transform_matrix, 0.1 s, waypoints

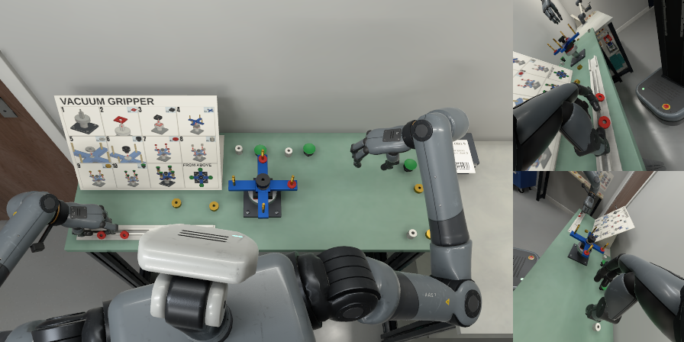R 359 -453 213, 0 0 -100, 50 87 0, 46, tips 17 15 123, 26 78 125, 6 78 125, -13 40 66. L 429 279 26, -1 0 -100, 3 100 0, 18, tips 18 -22 108, 26 -70 109, 6 -44 75, -13 -40 66. Camera -39 -46 1141, 43 -12 -89, -25 -97 0
right matrix: -0.866 0.500 0.004 0.359 0.500 0.866 -0.005 -0.453 -0.006 -0.002 -1.000 0.213; gripper: 0.046; thumb: 0.017 0.015 0.123; index: 0.026 0.078 0.125; middle: 0.006 0.078 0.125; ring: -0.013 0.040 0.066
left matrix: -0.999 0.032 -0.012 0.429 0.032 0.999 0.003 0.279 0.012 0.002 -1.000 0.026; gripper: 0.018; thumb: 0.018 -0.022 0.108; index: 0.026 -0.070 0.109; middle: 0.006 -0.044 0.075; ring: -0.013 -0.040 0.066

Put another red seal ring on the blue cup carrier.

right index: 0.027 0.078 0.125; ring: -0.013 0.040 0.065
left matrix: -0.999 0.031 -0.011 0.429 0.031 0.999 0.005 0.279 0.011 0.004 -1.000 0.012; gripper: 0.009; thumb: 0.018 -0.027 0.108; index: 0.026 -0.060 0.109; middle: 0.006 -0.043 0.075; ring: -0.013 -0.041 0.066
